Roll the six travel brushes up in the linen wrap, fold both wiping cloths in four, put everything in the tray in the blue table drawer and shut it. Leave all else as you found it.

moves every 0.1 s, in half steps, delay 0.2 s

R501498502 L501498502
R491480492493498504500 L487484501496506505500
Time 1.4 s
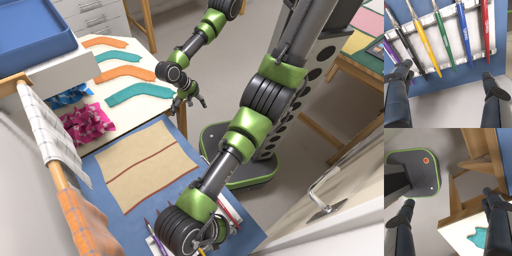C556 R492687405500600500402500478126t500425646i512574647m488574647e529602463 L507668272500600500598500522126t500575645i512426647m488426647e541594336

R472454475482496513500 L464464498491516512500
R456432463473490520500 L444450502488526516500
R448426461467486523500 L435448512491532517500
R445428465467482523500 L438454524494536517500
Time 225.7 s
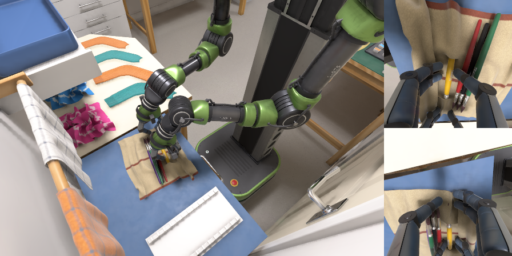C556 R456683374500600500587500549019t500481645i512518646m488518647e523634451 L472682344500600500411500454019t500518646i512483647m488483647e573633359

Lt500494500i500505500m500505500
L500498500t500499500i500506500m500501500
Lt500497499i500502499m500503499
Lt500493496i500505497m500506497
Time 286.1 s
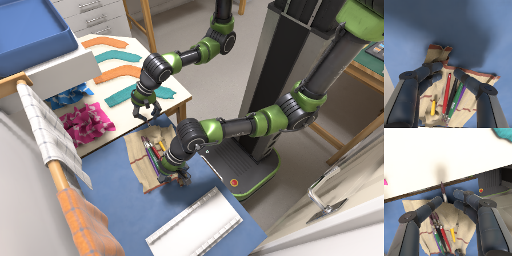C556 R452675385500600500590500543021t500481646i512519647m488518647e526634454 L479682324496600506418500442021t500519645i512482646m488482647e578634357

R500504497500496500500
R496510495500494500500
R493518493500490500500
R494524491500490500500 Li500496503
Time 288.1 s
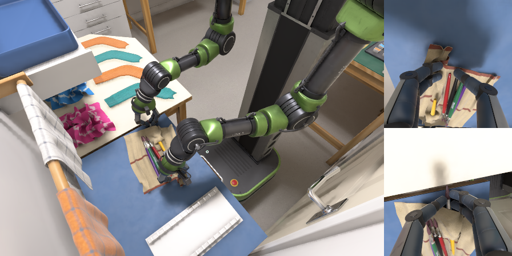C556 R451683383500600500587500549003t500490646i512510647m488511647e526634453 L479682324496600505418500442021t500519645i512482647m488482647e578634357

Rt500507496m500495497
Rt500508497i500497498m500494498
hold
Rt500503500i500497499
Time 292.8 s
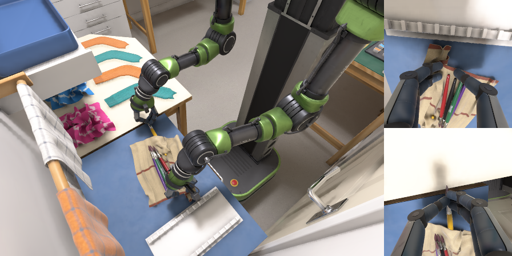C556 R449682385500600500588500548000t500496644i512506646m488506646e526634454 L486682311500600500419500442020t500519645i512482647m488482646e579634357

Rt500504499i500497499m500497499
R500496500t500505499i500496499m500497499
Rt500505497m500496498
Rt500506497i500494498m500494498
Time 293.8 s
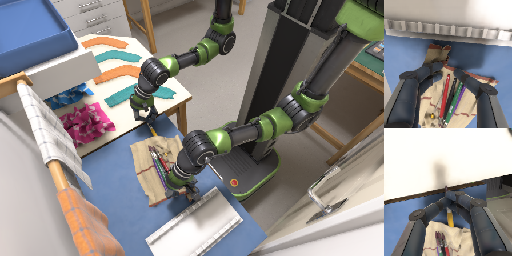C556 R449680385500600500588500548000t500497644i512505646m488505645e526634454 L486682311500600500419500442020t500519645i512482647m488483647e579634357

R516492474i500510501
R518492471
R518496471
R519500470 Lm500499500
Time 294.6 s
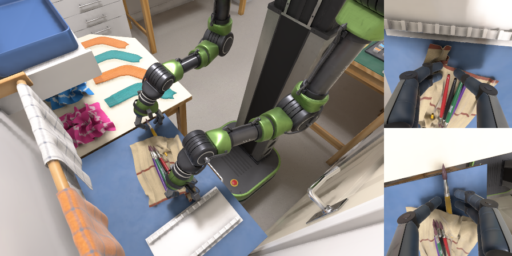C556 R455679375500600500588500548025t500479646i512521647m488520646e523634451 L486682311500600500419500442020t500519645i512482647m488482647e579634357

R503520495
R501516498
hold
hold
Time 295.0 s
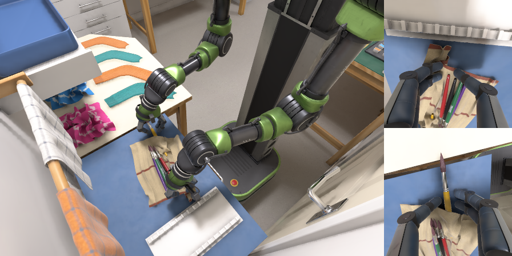C556 R456682373500600500588500548025t500479646i512521647m488520646e523634451 L486682311500600500419500442020t500519645i512482647m488482646e579634357

R502500501
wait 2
Rt500505500i500495500m500496500
hold
Rt500505500i500495500m500496500
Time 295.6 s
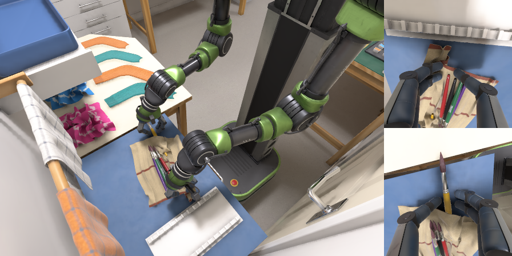C556 R456683373500600500588500548025t500479646i512521647m488520646e523634451 L486682311500600500419500442020t500519645i512482646m488482646e579634357

Rt500505500i500495500m500496500
Rt500505500i500495500m500496500
Rt500505500i500495500m500496500
Rt500501500i500497500m500495500
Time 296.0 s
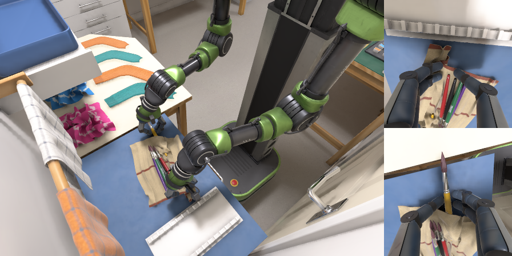C556 R456683373500600500588500548014t500484646i512515647m488516646e523634451 L486682311500600500419500442020t500519645i512482646m488482646e579634357

Rt500503499i500497499m500498500 Lm500499501
Rt500507496i500494497m500496498
Rt500512495i500492496m500494497
Rm500493497
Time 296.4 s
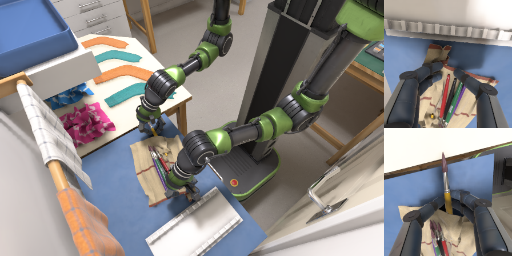C556 R456683373500600500588500548010t500486646i512513647m488513647e523634451 L486682311500600500419500442020t500519645i512482646m488482647e579634357

Ri500491497m500492497
hold
hold
Lm500499500
hold
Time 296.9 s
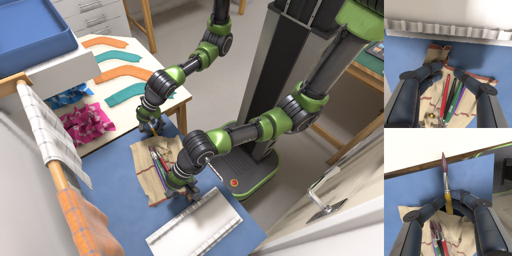C556 R456683373500600500588500548008t500488645i512512647m488514646e523634451 L486682311500600500419500442020t500519645i512482646m488482647e579634357

hold
R499500504 Li500497502
R497498508
R494498515
R491498520
R489498526
R487498528
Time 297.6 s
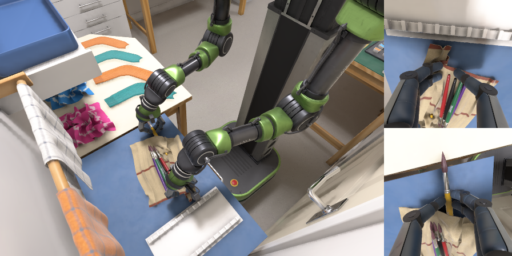C556 R456683374500600500588500548008t500488645i512512647m488514646e523634451 L486682311500600500419500442020t500519645i512482647m488482647e579634357

R486498530
R486498530 Li500497501m500499500
R486498527
R486498527
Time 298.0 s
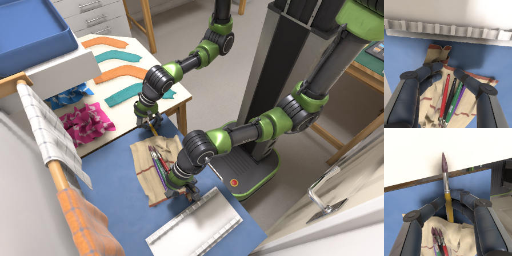C556 R453683379500600500588500548008t500488645i512512647m488514646e525634453 L486682311500600500419500442020t500519645i512482647m488482647e579634357

R485498528
R486496530
R486496530
R487496528
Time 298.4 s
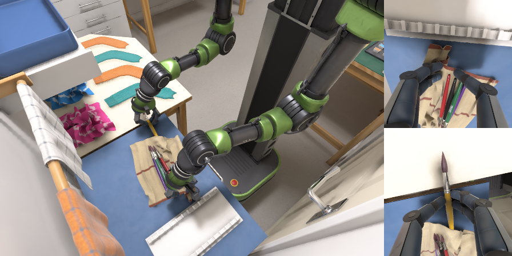C556 R450683384500600500588500548008t500488645i512512647m488514646e526634454 L486682311500600500419500442021t500519645i512482647m488482646e579634357

R487496528
R487496528
R488496528
R487496525
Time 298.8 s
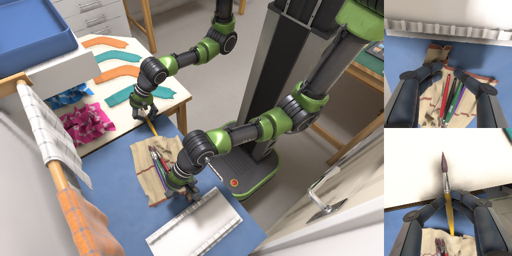C556 R447682390500600500588500548008t500488645i512512647m488514646e528634455 L486682311500600500419500442021t500519645i512482647m488482646e579634357

R491498520 Lm500500501
R495498514
hold
R500498503
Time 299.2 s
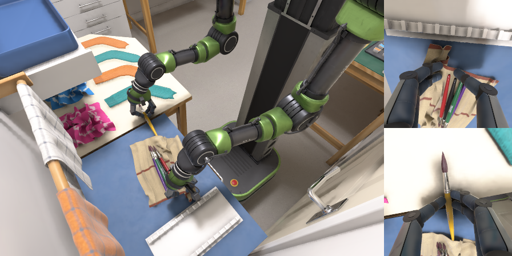C556 R445682394500600500588500548008t500488645i512512647m488514646e529634455 L486682311500600500419500442021t500519645i512482647m488482647e579634357

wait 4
Lm500499500
hold
R501496498 L503500500
R503488495 L503492500
R505474486 L504480501
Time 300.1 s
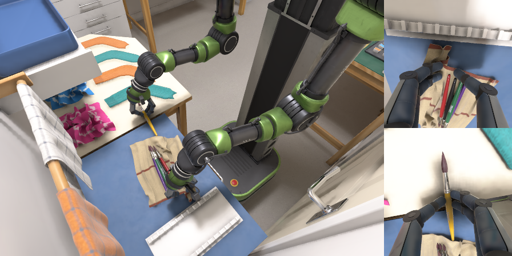C556 R445681395500600500588500548008t500488645i512512647m488514646e529634455 L486682311500600500419500442020t500519645i512482647m488482647e579634357

R509462477t500509497i500491496m500491496 L504466501i500497501
R514460463 L506460502i500501500m500501500
R520470451 L508464503i500502499
R523480440 L510474503500498500500
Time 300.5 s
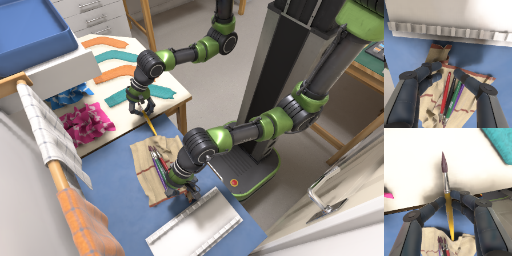C556 R445677392500600500588500548008t500487645i512512647m488513646e528634454 L487679311500600500419500442022t500519645i512479648m488482647e579634357

R524488436500498500500 L513482502
R525492434 L513484502
R526494435500498500500 L515486503
R526494435498498499500 L515486503500498500500
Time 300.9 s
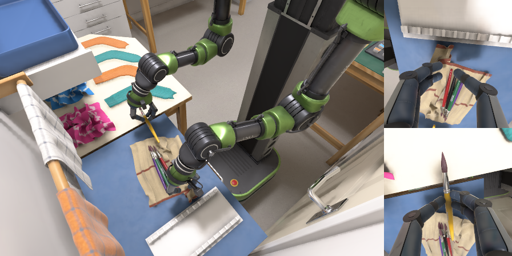C556 R449673381500600500588500548008t500487646i512512646m488513646e524634452 L488674312500600500419500441021t500519645i512481647m488482647e580634357

R526494435 L515488503
R525494434498496499500 L515488503
R526496435 L514488505
R526496435 L514490505500498500500
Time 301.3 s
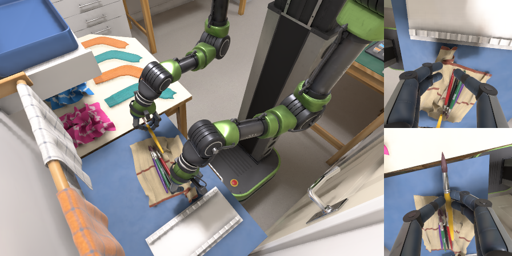C556 R454673368500600500587500550008t500487646i512512646m488513646e519634445 L491671312500600500420500441020t500519645i512481647m488483647e582634358

R526496435500498500500 L514488505
R526494435 L515488503
R526496435500498500500 L515488503500498500500
R526498435t500511495i500493497m500493497 L518488506
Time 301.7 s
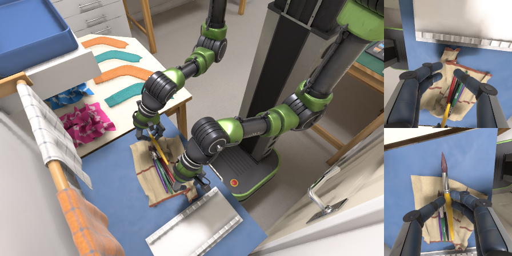C556 R459672356500600500586500551008t500487646i512512646m488513646e516633438 L493670313500600500420500440020t500519645i512481647m488483647e584634359

R525500437500498500500 L520488507500496500500
R527506441 L526488509500496500500
R528516446 L529490511500494500500
R522522462 L528492513
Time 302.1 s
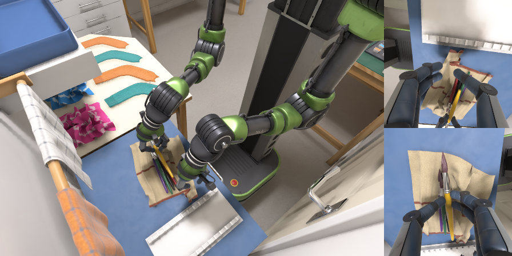C556 R463672345500600501586500552008t500488645i512512646m488513646e514632432 L496668313500600500421500439020t500519645i512481647m488483647e585634360

R514524480 L517494510
R506520495 L508498506498498499500
hold
hold
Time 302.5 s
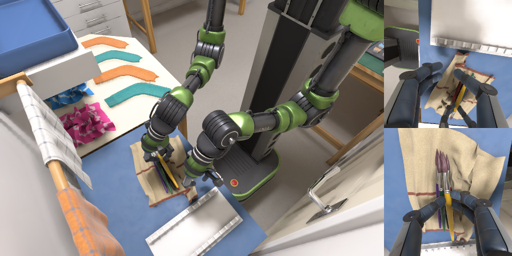C556 R467676339500600501586500552008t500488645i512512646m488513646e513631427 L500667315500600500423500437020t500519645i512481647m488483647e589634361

L502498501
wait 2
R499500504
R498500506
R495502511
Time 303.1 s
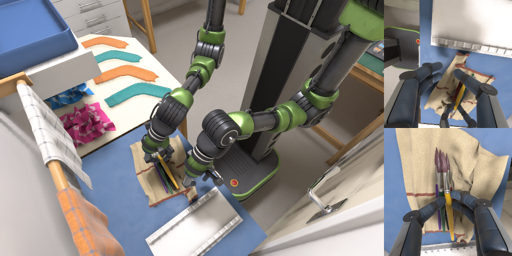C556 R467677339500600500585500552008t500488645i512512646m488513646e513631427 L500667315500600500423500436020t500519645i512481647m488483647e589634361

R494502513
R494502513
R496500509
R498500506
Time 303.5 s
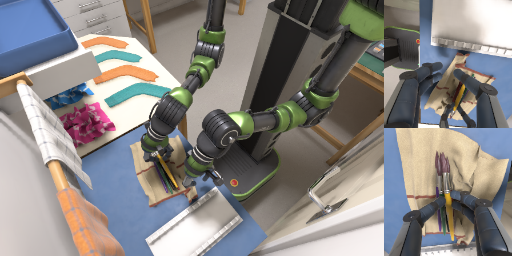C556 R466678340500600500586500552008t500488645i512512646m488513646e514631428 L500667315500600500423500436020t500519645i512481647m488483647e589634361

hold
hold
Rt500509497m500493498
Rt500504499i500497499m500497499
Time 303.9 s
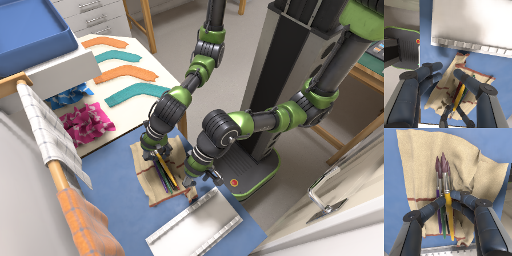C556 R465678341500600500585500552008t500488645i512512646m488513646e514632429 L500667315500600500423500436020t500519645i512481647m488483647e589634361

Rt500499500i500501500m500501500
Rt500498500i500502500m500502500
Rt500497500i500503500m500503500
Rt500497500i500503500m500503500
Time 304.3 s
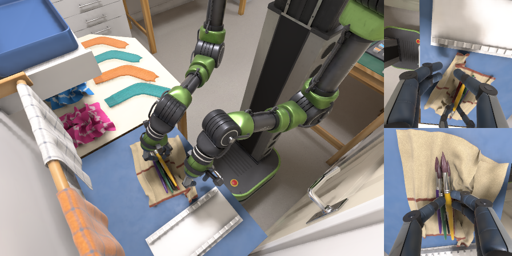C556 R465678341500600500585500552010t500487646i512513646m488514646e514632429 L500667315500600500423500436020t500519645i512481647m488483647e589634361

Rt500496500i500503500m500502500
hold
hold
Ri500501500
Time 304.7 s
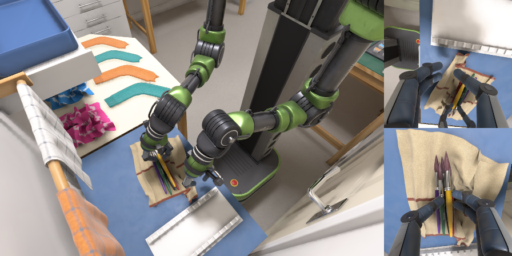C556 R465678341500600500585500552017t500483646i512516646m488517646e514632429 L500667315500600500423500436020t500519645i512481647m488483647e589634361

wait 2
R500490503
R500480503
R503466507
R502456514
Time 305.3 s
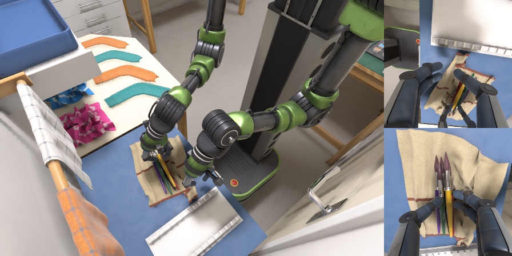C556 R465678341500600500585500552019t500481646i512518646m488517646e514632429 L500667315500600500423500436020t500519645i512481647m488483647e589634361

R502458531
R501466547
R500476559
R502480563
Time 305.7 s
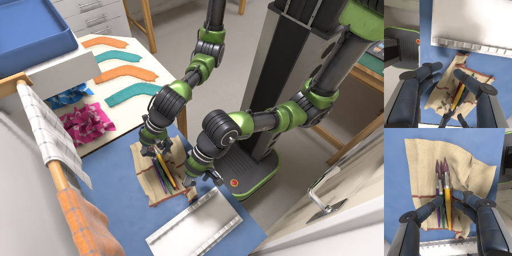C556 R465671343500600500585500552019t500481646i512518646m488517646e514632430 L500667315500600500423500436020t500519645i512481647m488483647e589634361

R502482563
R502484563
R502484560
R501486557
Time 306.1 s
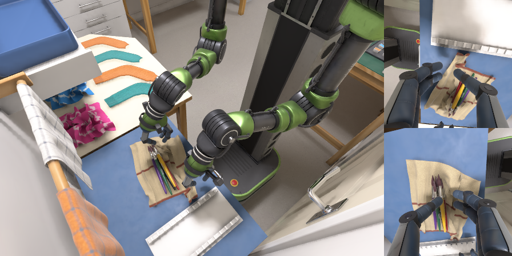C556 R465667354500600500585500552019t500481646i512518646m488517646e517633438 L500667315500600500423500436020t500519645i512481647m488483647e589634361

R502488546
R501492533
R501494520
hold
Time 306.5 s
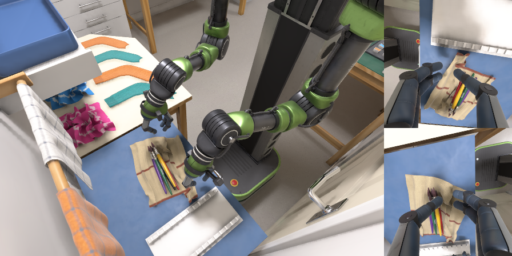C556 R465664364500600500585500552019t500481646i512518646m488517646e520634446 L500667315500600500423500436020t500519645i512481647m488483647e589634361

hold
R502500501
hold
L500500503t500503500i500497500m500496500
L497504508500504500500
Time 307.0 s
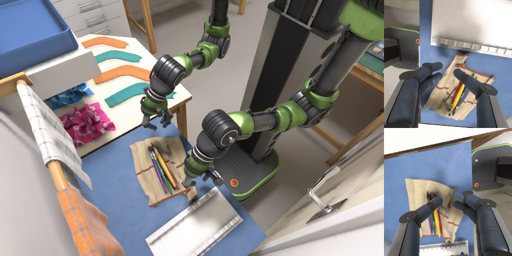C556 R465664366500600500585500552019t500481646i512518646m488517646e521634447 L500667315500600500423500436020t500519645i512481647m488483647e589634361

L494508515500506500500
L490514525500510500500
L484520533500514500500
L480526542502518501500
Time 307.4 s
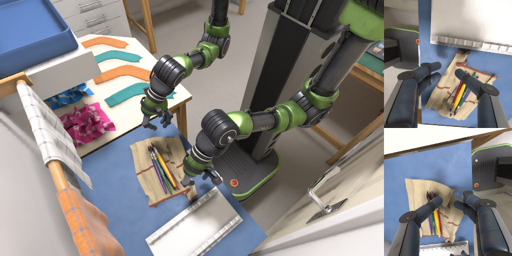C556 R465664366500600500585500552019t500481646i512518646m488517646e521634447 L499668316500600500421500438026t500522645i512479647m488479647e589634361

L478530545502520501500
L478532545500520500500
L478534541500518500500
L484538530499512502500
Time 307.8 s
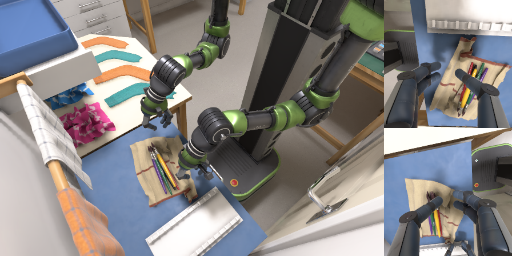C556 R465664366500600500585500552019t500481646i512518646m488517646e521634447 L496673324500600500415500447027t500522645i512479647m488479647e590634362

L491542520502508501500
L497538510
L498528506
L500516503
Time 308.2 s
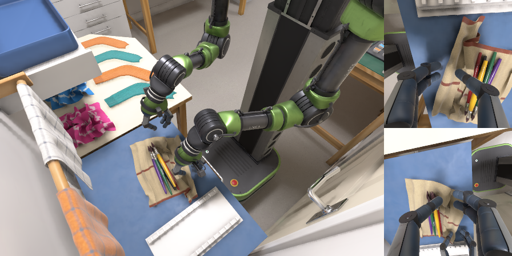C556 R465664366500600500585500552019t500481646i512518646m488517646e521634447 L493680329500600500411500454027t500522645i512479647m488479647e590634361

hold
hold
hold
Lt500495500i500506500m500506500
hold
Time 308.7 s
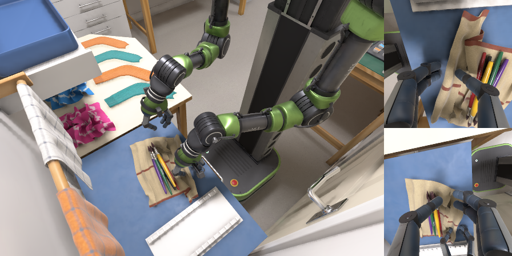C556 R465664366500600500585500552019t500481646i512518646m488517646e521634447 L492683329500600500411500454027t500522645i512479647m488479647e591634361

Lm500506500
Lt500495500i500506500m500506500
Li500506500m500506500
Lt500496501i500506500m500506500
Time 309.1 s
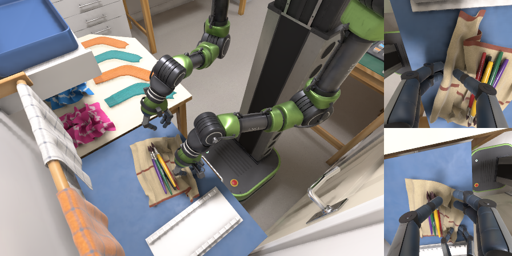C556 R465664366500600500585500552019t500481646i512518646m488517646e521634447 L492683329500600500411500454016t500517645i512484647m488484647e591634361

Lt500495500i500506499m500507499
Lt500499500i500507499m500508499
Li500508499m500504499
Lt500499499
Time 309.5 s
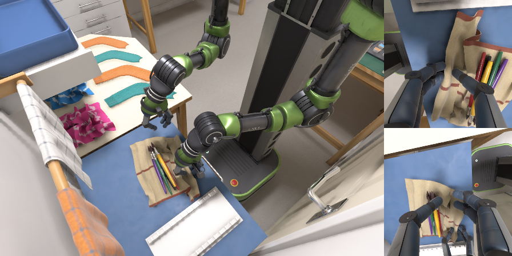C556 R465664366500600500585500552019t500481646i512518646m488517646e521634447 L492682329500600500411500454012t500516647i512488648m488487648e591634361

Li500508499m500503498
Lt500494498i500505498m500506498
Lt500491497i500507496m500509497
Lt500488496i500509495m500510496
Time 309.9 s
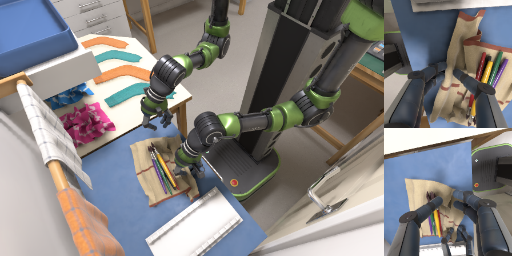C556 R465664366500600500585500552019t500481646i512518646m488517646e521634447 L492682329500600500411500454012t500518646i512490649m488488648e591634361

hold
hold
Lt500489496
hold
